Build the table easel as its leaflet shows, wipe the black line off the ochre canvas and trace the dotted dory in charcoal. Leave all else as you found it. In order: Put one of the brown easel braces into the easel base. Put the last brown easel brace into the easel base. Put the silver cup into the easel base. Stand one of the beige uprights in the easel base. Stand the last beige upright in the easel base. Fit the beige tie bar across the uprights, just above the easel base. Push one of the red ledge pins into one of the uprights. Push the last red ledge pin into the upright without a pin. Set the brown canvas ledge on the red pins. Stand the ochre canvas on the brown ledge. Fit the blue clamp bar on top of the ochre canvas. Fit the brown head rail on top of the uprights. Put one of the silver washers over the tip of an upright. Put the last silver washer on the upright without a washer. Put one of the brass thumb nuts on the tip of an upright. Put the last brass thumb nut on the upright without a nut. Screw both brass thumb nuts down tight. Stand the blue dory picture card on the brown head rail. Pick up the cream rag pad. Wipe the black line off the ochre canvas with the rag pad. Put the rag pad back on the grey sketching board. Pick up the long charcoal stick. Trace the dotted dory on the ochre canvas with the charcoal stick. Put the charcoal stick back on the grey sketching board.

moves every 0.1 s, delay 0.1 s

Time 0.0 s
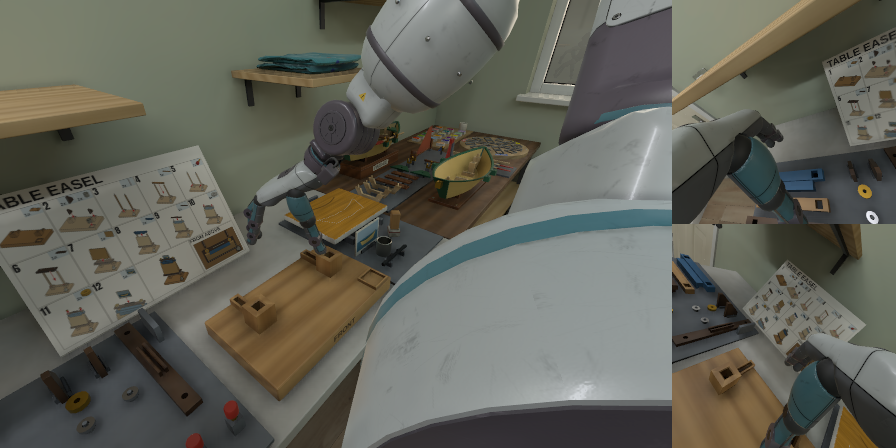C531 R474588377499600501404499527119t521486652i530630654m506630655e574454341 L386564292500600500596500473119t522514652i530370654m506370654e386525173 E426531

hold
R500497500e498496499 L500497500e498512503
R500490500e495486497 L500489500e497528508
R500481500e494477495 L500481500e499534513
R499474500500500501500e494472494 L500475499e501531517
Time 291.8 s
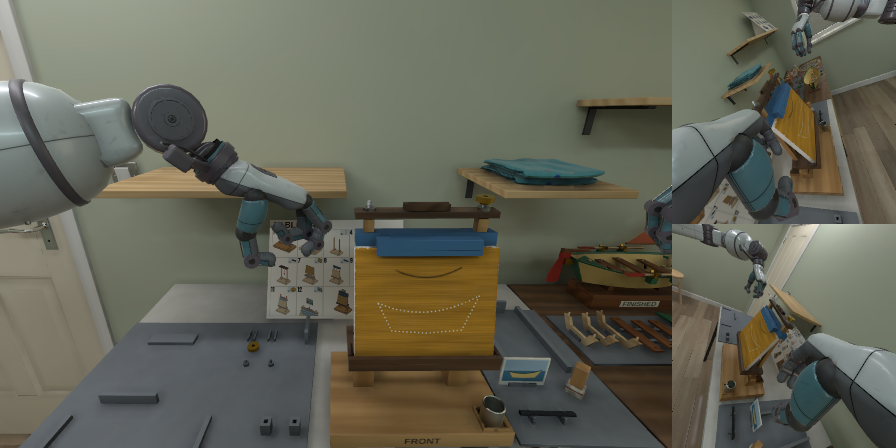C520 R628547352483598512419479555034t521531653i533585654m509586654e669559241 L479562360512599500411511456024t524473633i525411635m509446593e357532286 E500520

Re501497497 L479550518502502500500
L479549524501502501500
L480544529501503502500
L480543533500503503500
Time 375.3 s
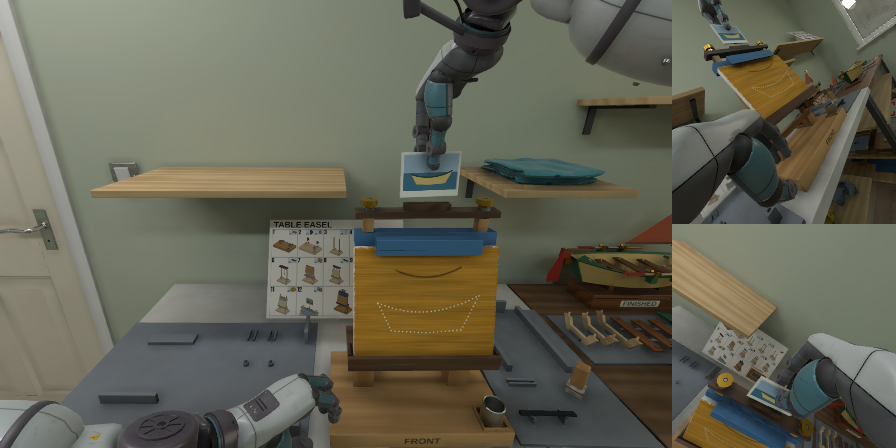C520 R540519380500600501500499600000t522548653i534566655m509568654e630503290 L492625342537585538441553439038t522471654i534413655m509413655e348569273 E500520

R499504499503503501500
R499508499505505502500
R500508499504504502500
R501506499501502501500
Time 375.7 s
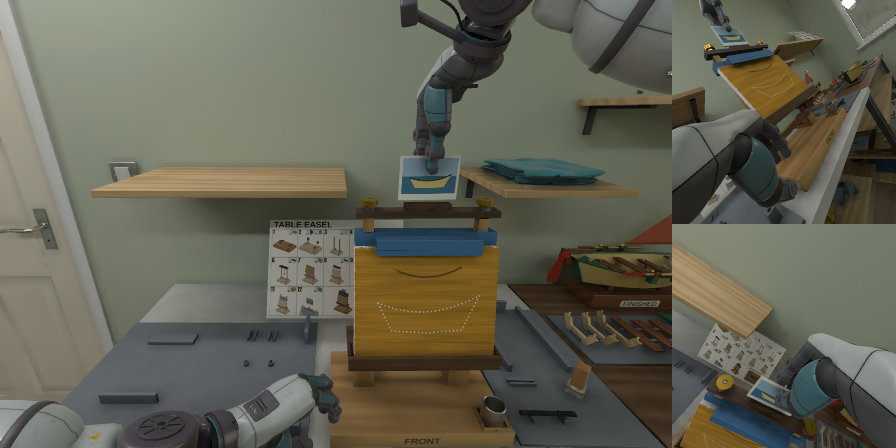C520 R540521380498600506504494600000t522548653i534566655m509568654e631505289 L492625342537585538441553439038t522471654i534413655m509413655e348569273 E500520

R500506500
R499506500
R499507500
R500508500
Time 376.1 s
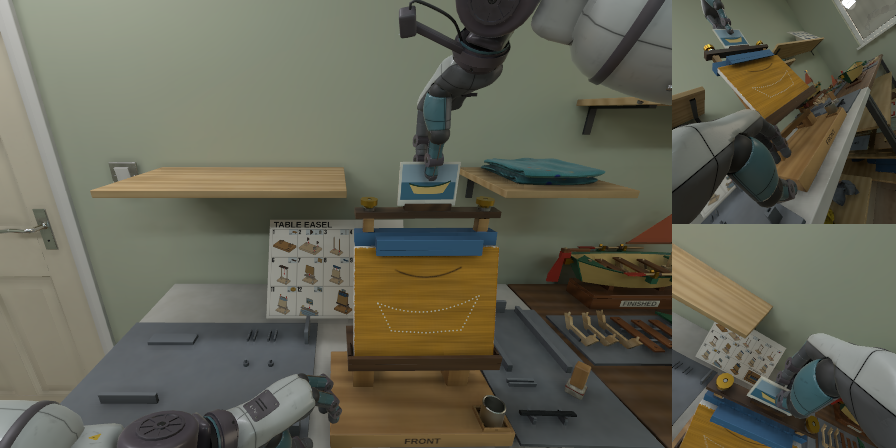C520 R540523379498600506505494600000t522548653i534566655m509568654e632506290 L492625342537585538441553439038t522471654i534413655m509413655e348569273 E500520

hold
hold
R500501500
hold
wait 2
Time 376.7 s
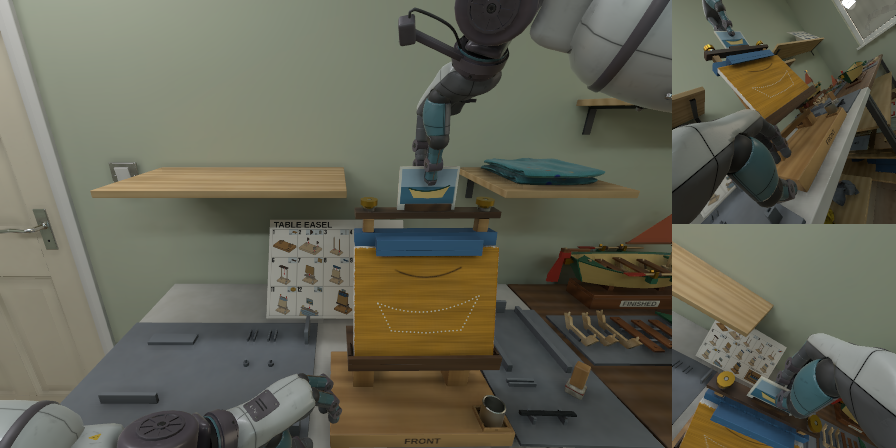C520 R540525380498600506505494600000t522548653i534566655m509568654e632506290 L492625342537585538441553439038t522471654i534413655m509413655e348569273 E500520

Rt503513496i498491497m499494498
Rt501504499i499497499m500498499
Rt500499500i500501500m500501500
R499501501
Ri500501500m500501500
Rt500499500i500501500m500501500
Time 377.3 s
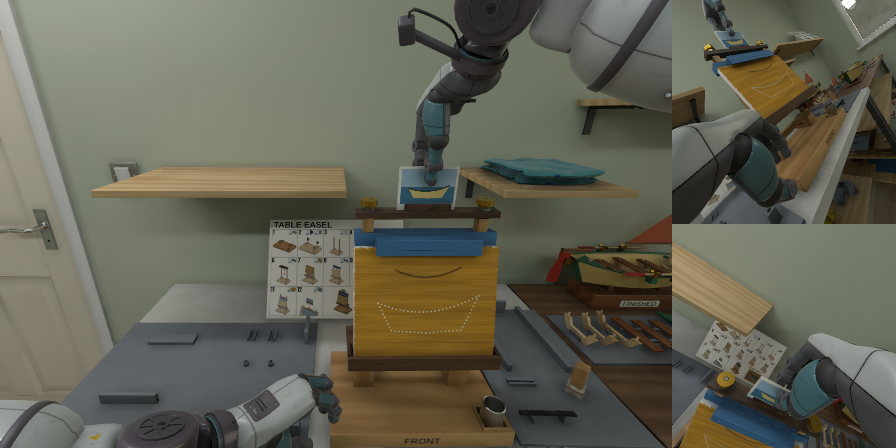C520 R539525380498600506505494600002t521546653i534568656m509569654e632506290 L492625342537585538441553439038t522471654i534413655m509413655e348569273 E500520

R500500500t500497500i500503500m500503500
Rt500493500i500509500m500507500
Rt500490500i500514500m500510500
Rt500493500i500509499m500507500
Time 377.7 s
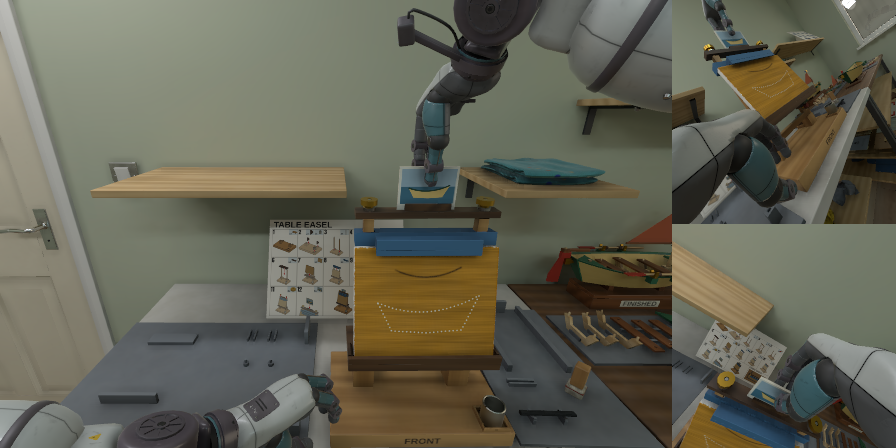C520 R539525380498600506505494600015t521540653i534575655m509576654e632506290 L492625342537585538441553439038t522471654i534413655m509413655e348569273 E500520

hold
hold
hold
hold
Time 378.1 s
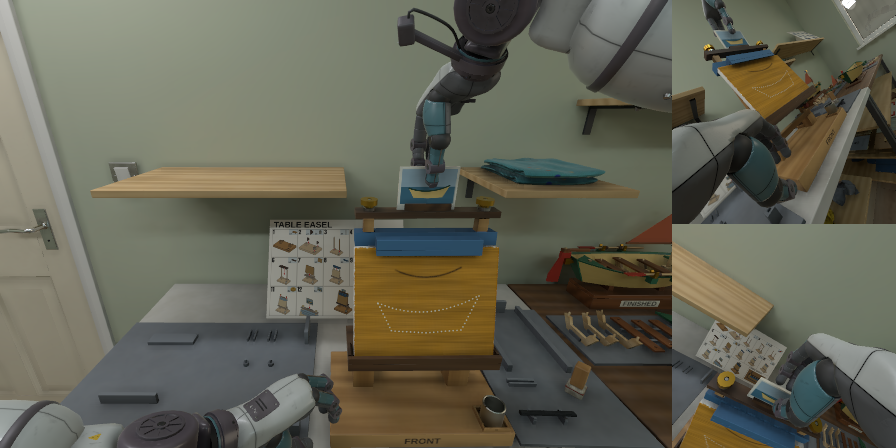C520 R539525380498600506505494600022t521536653i534579654m509579654e632506290 L492625342537585538441553439038t522471654i534413655m509413655e348569273 E500520

hold
hold
hold
hold
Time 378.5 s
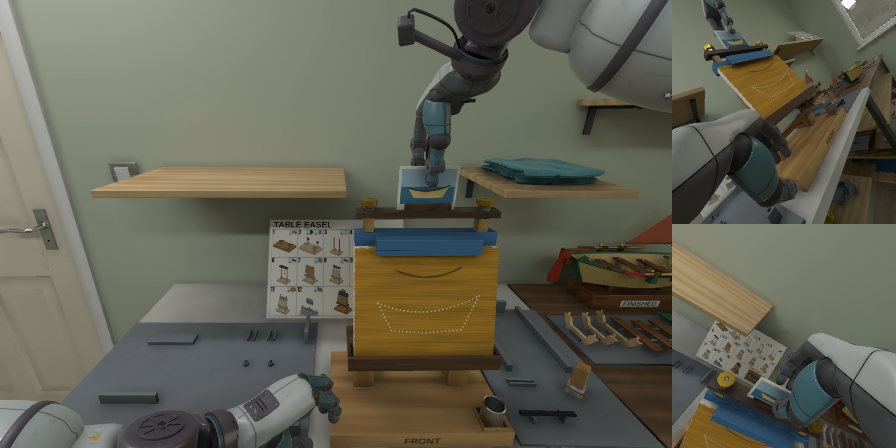C520 R539525380498600506505494600022t521536653i534579654m509579654e632506290 L492625342537585538441553439038t522471654i534413655m509413655e348569273 E500520

hold
hold
hold
hold
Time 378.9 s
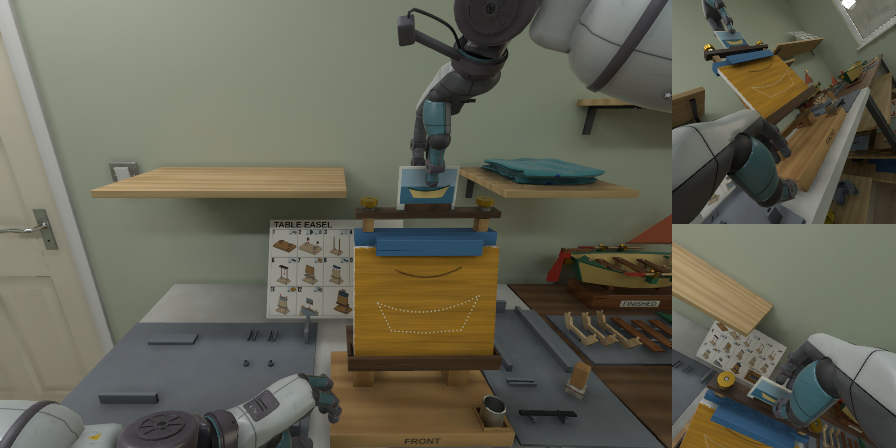C520 R539525380498600506505494600022t521536653i534579654m509579654e632506290 L492625342537585538441553439038t522471654i534413655m509413655e348569273 E500520

hold
hold
hold
hold
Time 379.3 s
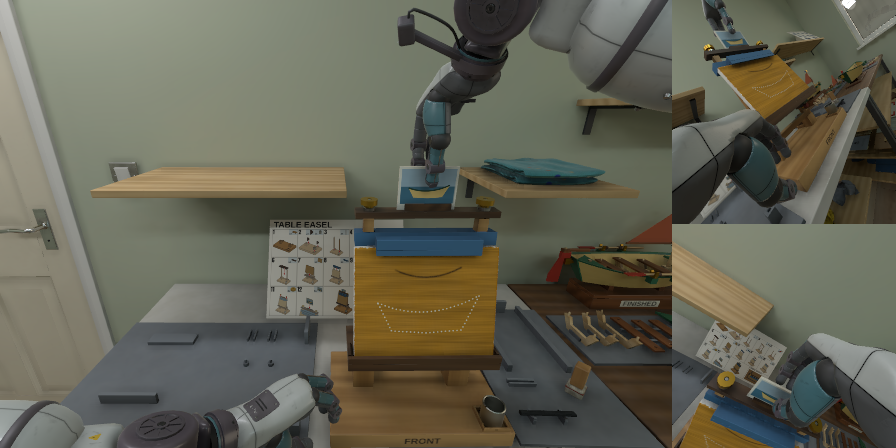C520 R539525380498600506505494600022t521536653i534579654m509579654e632506290 L492625342537585538441553439038t522471654i534413655m509413655e348569273 E500520

R500489499e498491497
R502477499500499500500
R507468498500497500500
R515471498500495500500t500499500i500501500m500501500
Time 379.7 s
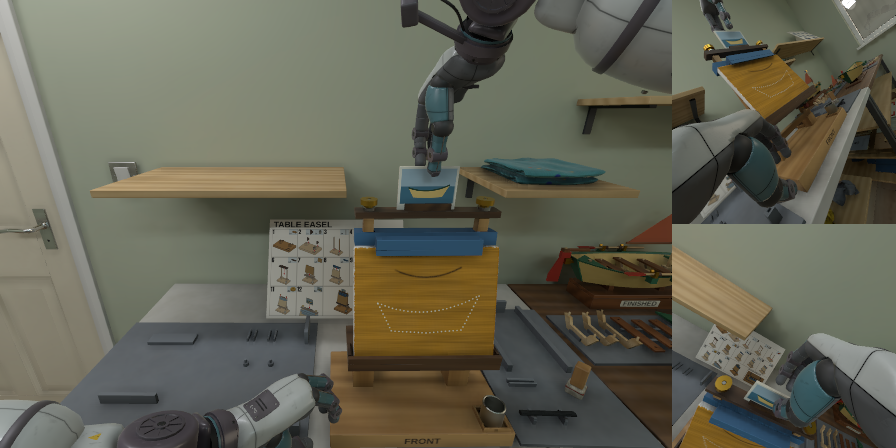C520 R541517379498600505503495600022t521536653i534579654m509579654e631503289 L492625342537585538441553439038t522471654i534413655m509413655e348569273 E500520

R531478499501490500500t500495500i500505500m500505500
R546486499501485500500t500492500i500508500m500508500e528513477
R556494500501483501500t500492500i500508500m500508500
R557500499502484501500
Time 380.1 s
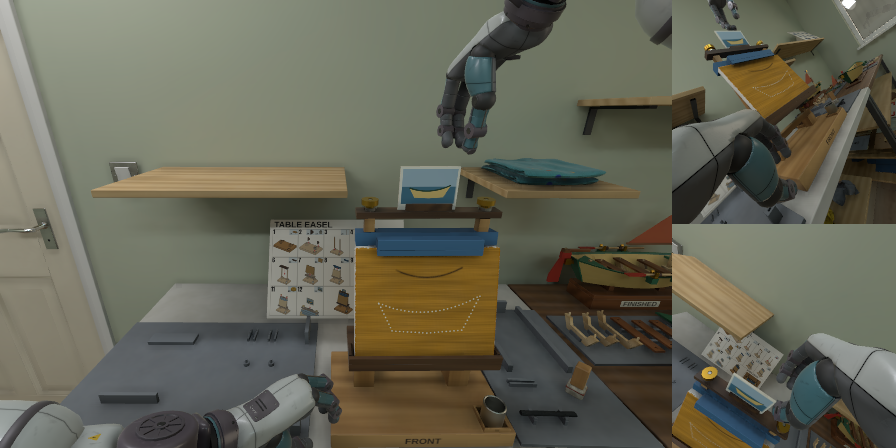C520 R557510379497600506485493599036t521530653i534586654m510586654e641507281 L492625342537585538441553439038t522471654i534413655m509413655e348569273 E500520

R552514499501487500500i500502500
R546526499500491500500e526526477
R538537499e523524477
R533543498499500500500e521523477
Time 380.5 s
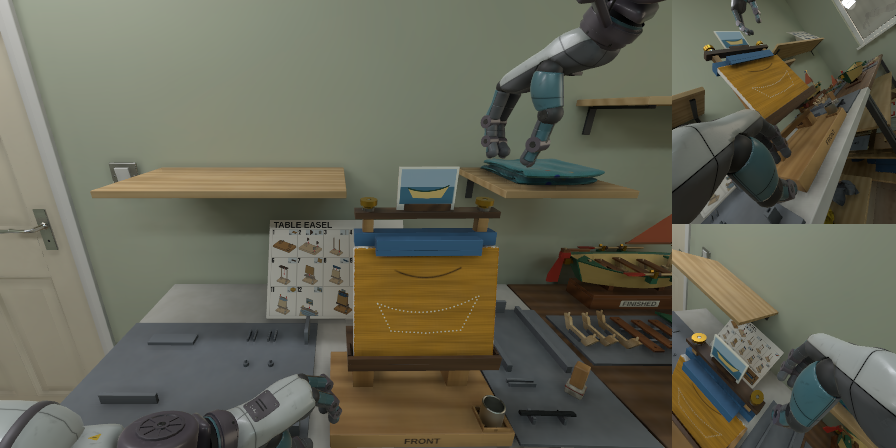C520 R576519378496600507471492595040t521528653i534588654m510588654e652518271 L492625342537585538441553439038t522471654i534413655m509413655e348569273 E500520

R530548498498502500500e518523480
R528547498498502501500
R528549498498502501500
R528550498
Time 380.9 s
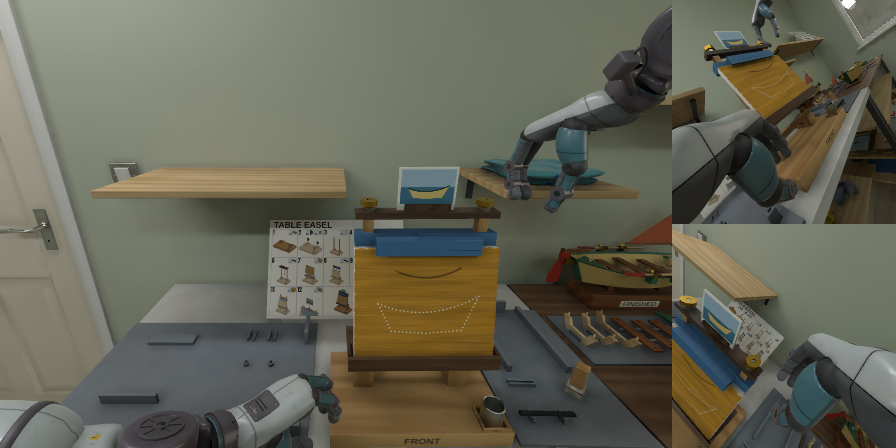C520 R588540378495600505474494596040t521528653i534588654m510588654e659529263 L492625342537585538441553439038t522471654i534413655m509413655e348569273 E500520

R527549498499500500500
R527548499499499499500e511516480
R527548499499498499500
R526548499499496500500
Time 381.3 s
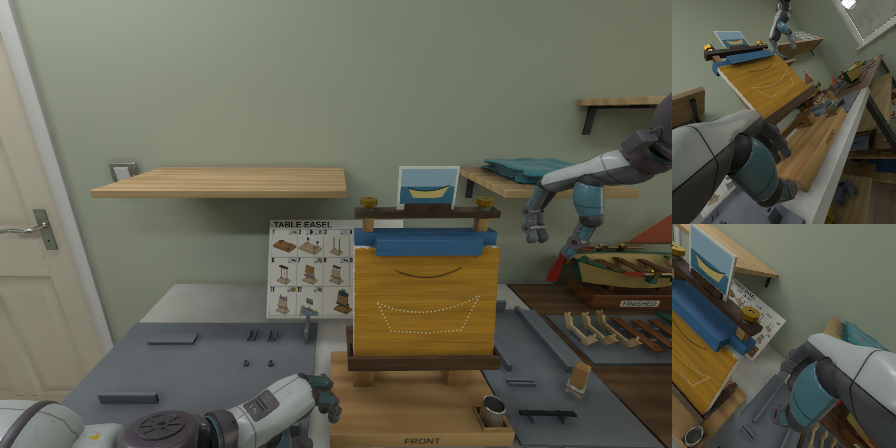C520 R600559377496600503472496596040t521528653i534588654m510588654e664536255 L492624342537585538441553439038t522471654i534413655m509413655e348568273 E500520

R526550499499495500500
R526550500499494499500
R526550501499493499500e505512488
R525549501500491499500e504510490
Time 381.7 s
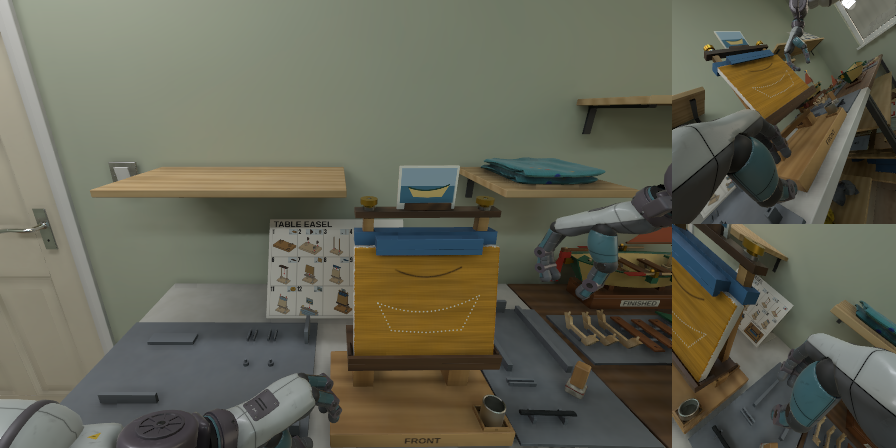C520 R610580377497600501464498593040t521528653i534588654m510588654e667543249 L492625342537585538441553439038t522471654i534413655m509413655e348569273 E500520

R525549501500490499500e503511492
R525550501500489499500e502512495
R525549502500489499500e501511498
R525550502500489499500e499511503
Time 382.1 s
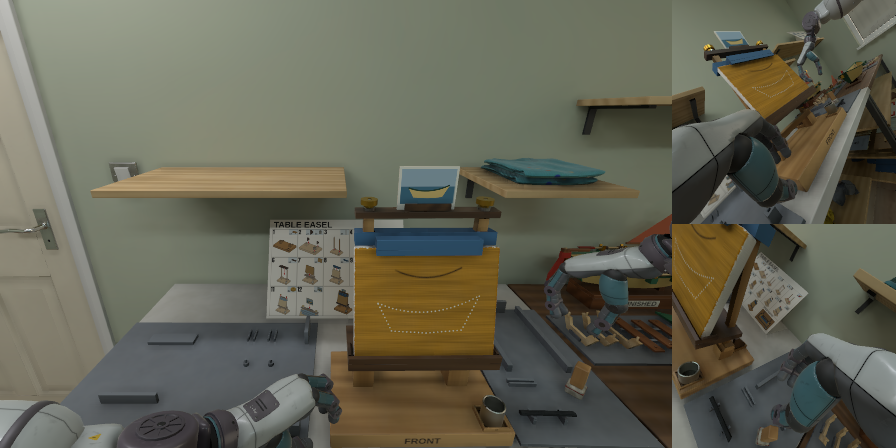C520 R621600377498600501450498587040t521528653i534588654m510588654e668547247 L492624342537585538441553439038t522471654i534413655m509413655e348569273 E500520

R524550501499489499500e498512506
R522546502500489499500e498509506
R518539501500491499500
R514527501500493499500
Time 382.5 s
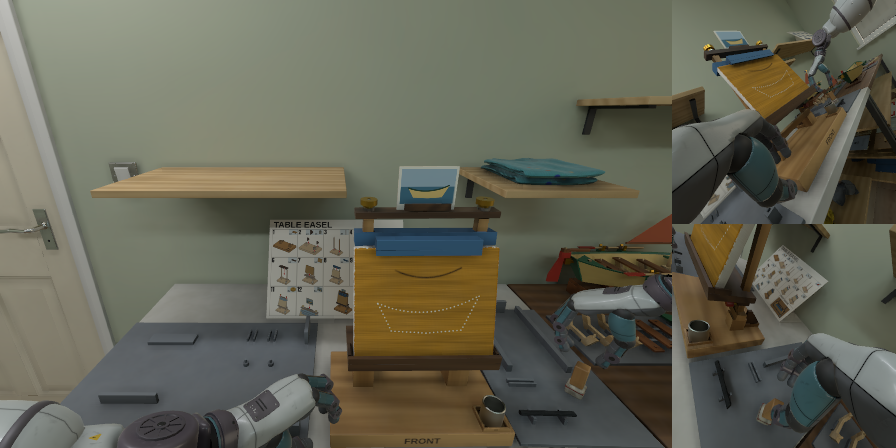C520 R630619378499600500438500578040t521528653i534588654m510588654e667551249 L492624342537585538441553439038t522471654i534413655m509413655e348568273 E500520

R507513500
R502505500
hold
R500500500
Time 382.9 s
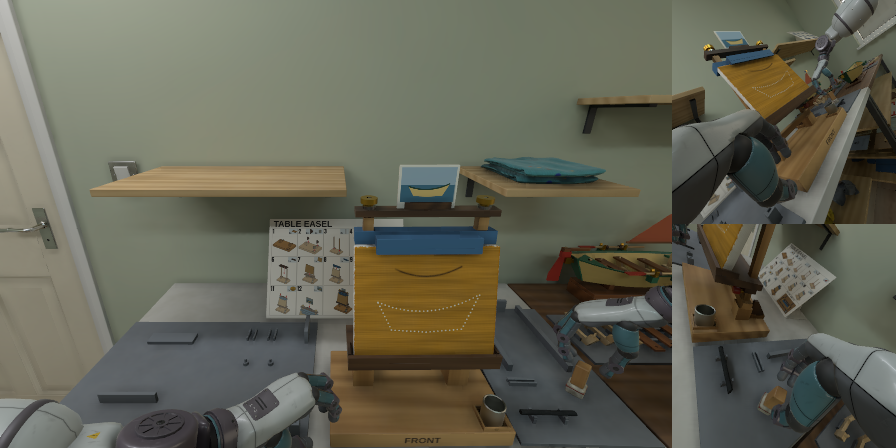C520 R632623378500600500435500576040t521528653i534588654m510588654e666552251 L492624342537585538441553439038t522471654i534413655m509413655e348568273 E500520

hold
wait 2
R500509500
R499517500
R499521500
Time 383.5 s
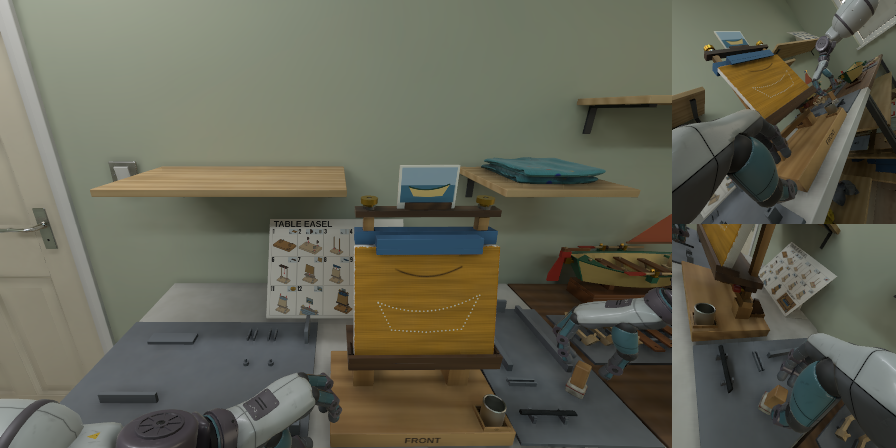C520 R632626378500600500435500576040t521528653i534588654m510588654e666553251 L492624342537585538441553439038t522471654i534413655m509413655e348568273 E500520

R500518500
R500516500
R500513500
R499509500
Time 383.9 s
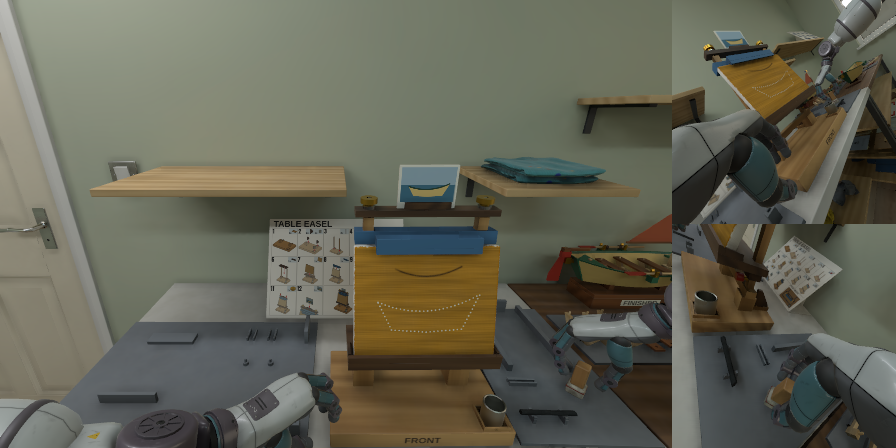C520 R632633378500600500435500576040t521528653i534588654m510588654e666555252 L492624342537585538441553439038t522471654i534413655m509413655e348568273 E500520

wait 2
Rt500503500i500499500m500499500
Rt500506500i500495500m500495500
hold
Rt500505500i500495500m500495500
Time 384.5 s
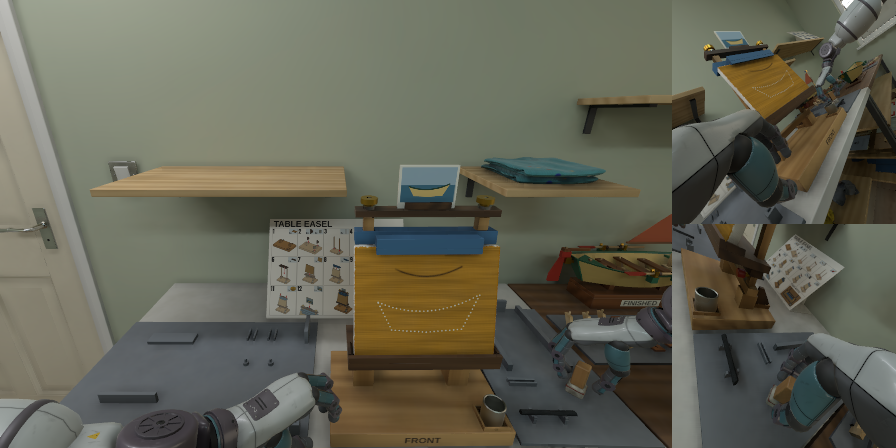C520 R632634378500600500435500576034t521531653i534586654m510586654e666555252 L492624342537585538441553439038t522471654i534413655m509413655e348568273 E500520

Rt500504500i500495500m500495500
Rt500504500i500495500m500495500
Rt500504500i500495500m500495500
Rt500504500i500495500m500495500
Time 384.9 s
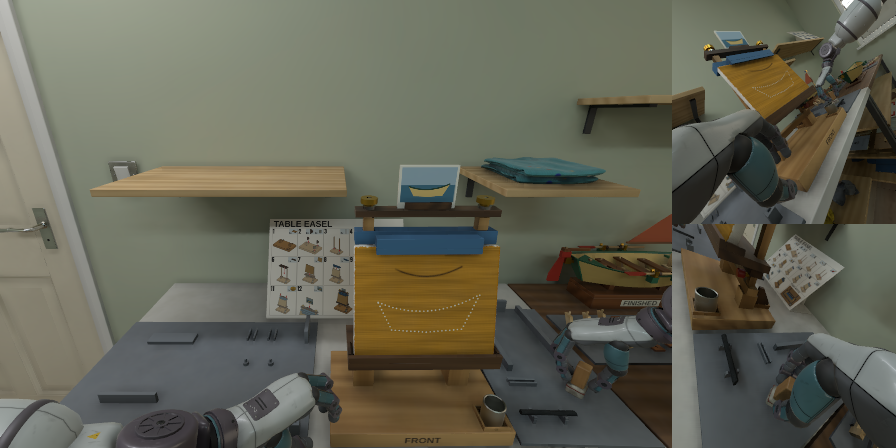C520 R631634378500600500435500576023t521536653i534580655m510580654e666555252 L492624342537585538441553439038t522471654i534413655m509413655e348568273 E500520

Rt500501500i499500500m499500500
Rt501513496i499495498m499495498
Rt502526491i498489496m499490495
Rt504534486i498483494m499484493
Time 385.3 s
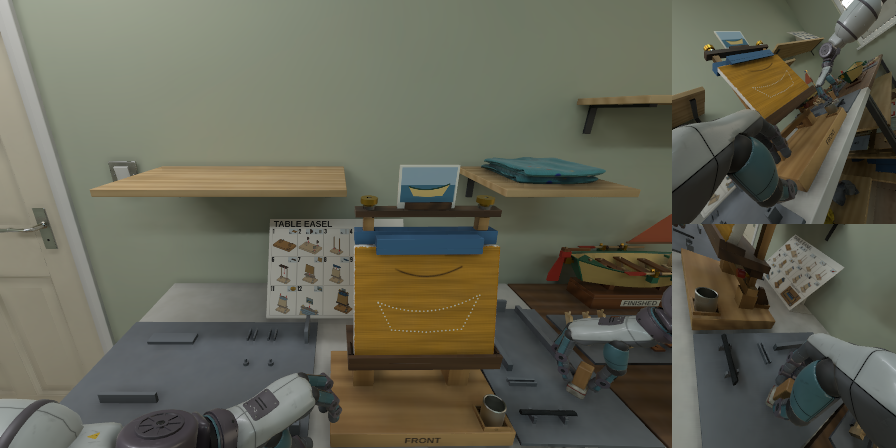C520 R632634378500600500435500576020t522539653i534579654m509579654e666555252 L492624342537585538441553439038t522471654i534413655m509413655e348568273 E500520

Rt503531487
Rt503531488i497482494m499483493
Ri497482494
hold
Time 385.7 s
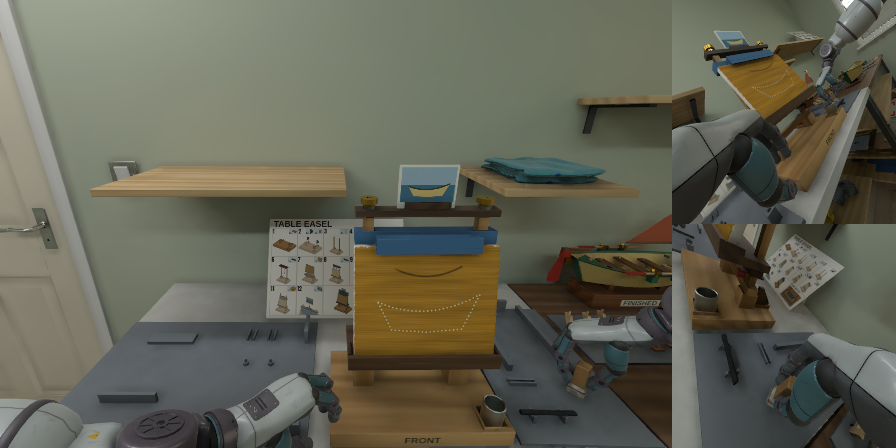C520 R632634378500600500435500576018t522540652i533578654m509578654e666555252 L492624342537585538441553439038t522471654i534413655m509413655e348568273 E500520

hold
R500489500
R500478500
R498471498501500499500
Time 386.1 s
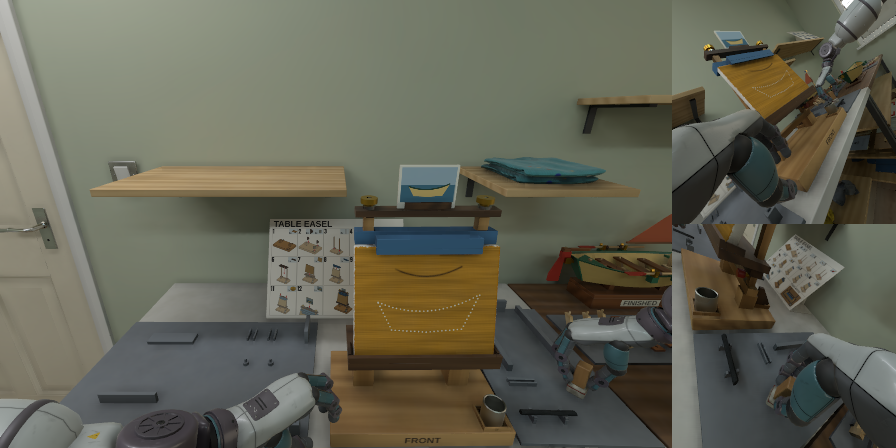C520 R631631378500600500435500576018t522540653i533578654m509578654e666554251 L492624342537585538441553439038t522471654i534413655m509413655e348568273 E500520

R495472495503500500500e504490489
R490469491506499500500
R484467487509497501500
R476467481513495501500
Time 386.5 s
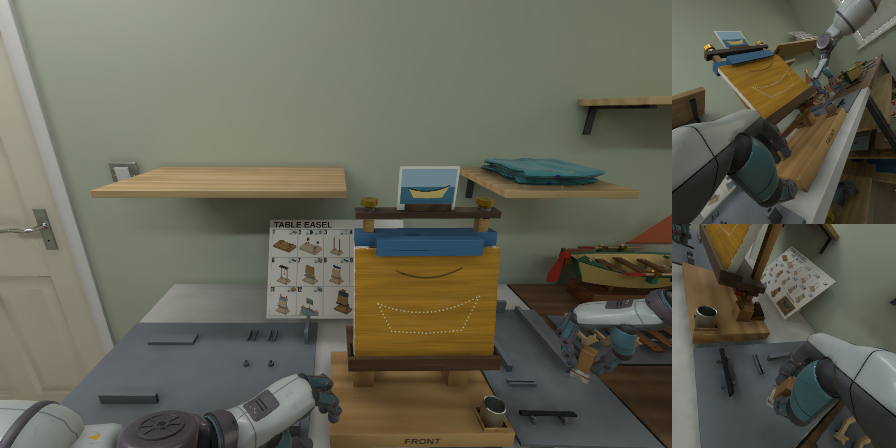C520 R629620376500600506434496575018t522540653i533578654m509578654e668552244 L492625342537585538441553439038t522471654i534413655m509413655e348569273 E500520

R471464477516495501500
R468463475517495501500
R467463475517496502500
R465465477515497503500
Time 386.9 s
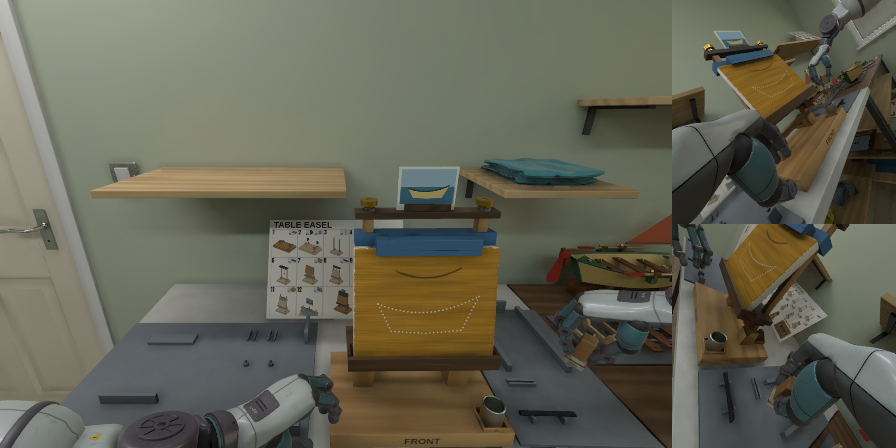C520 R617605368499596528430479568018t522540653i533578654m509578654e672550228 L492625342537585538441553440038t522471654i534413655m509413655e348569273 E500520

R463467479512499504500
R461469481508502505500
R459469482506505505500
R458470483504506506500
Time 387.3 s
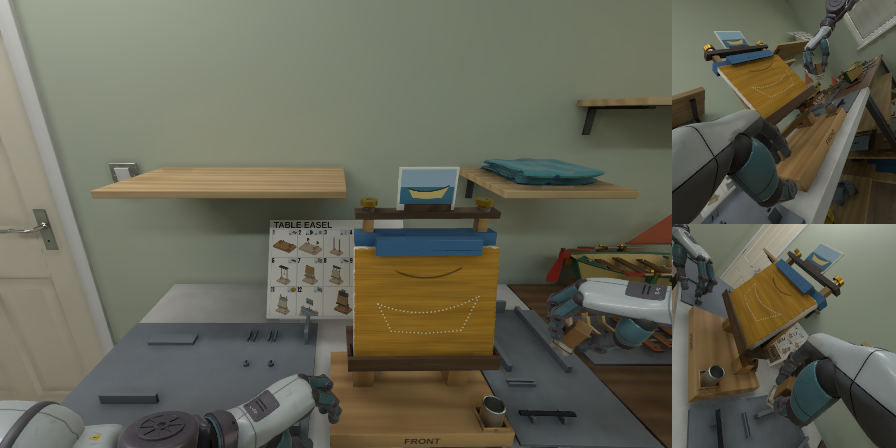C520 R601591360495590543432465564018t522540653i533578654m509578654e673549219 L492625342537585538441553439038t522471654i534413655m509413655e348569273 E500520

R456471484504507506500
R456473485506507506500
R457475486510505505500
R462479488514502502500
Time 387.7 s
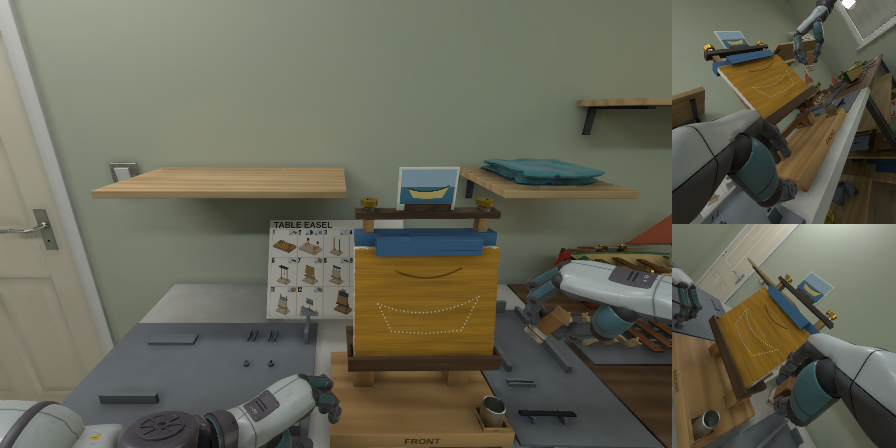C520 R583579354493586551441455567017t522540653i533578654m509578654e673549219 L492625342537585538441553439038t522471654i534413655m509413655e348569273 E500520

R468483491517500500500
R475488493518498499500
R480492495518496498500
R484493496518495497500
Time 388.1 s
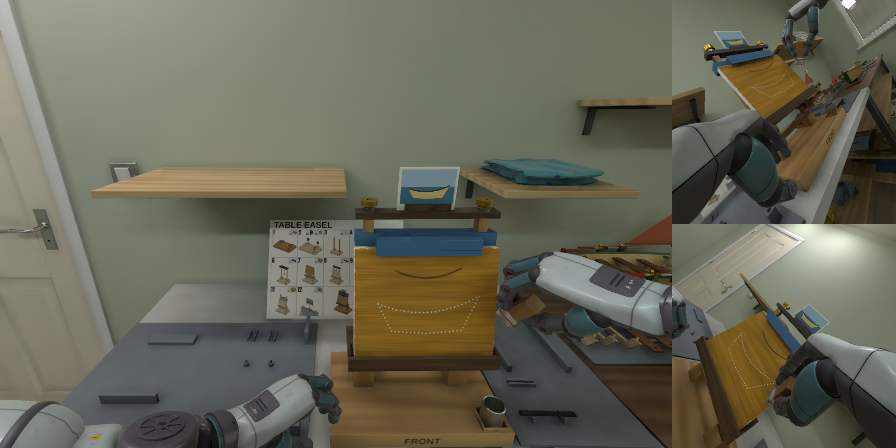C520 R571571351492572569441441555017t522540653i533578654m509578654e673549219 L492625342537585538441553439038t522471654i534413655m509413655e348569273 E500520

R485494496518496497500
R485494497518496497500
R484495497518496497500
R485494497518496496500
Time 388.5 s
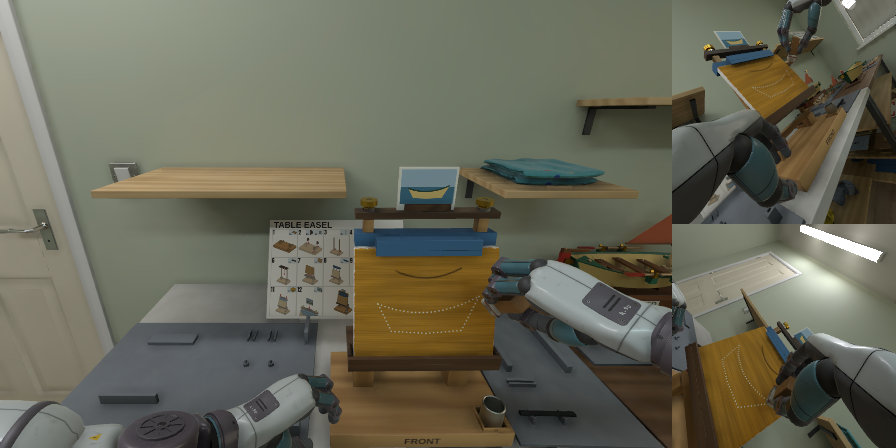C520 R564568350490552585435432535017t522540653i533578654m509578654e673550220 L492625342537585538441553439038t522471654i534413655m509413655e348569273 E500520

R485494498518496496500
R486494501517496497500
R487495505515497497500
R490496511511498498500e498503520
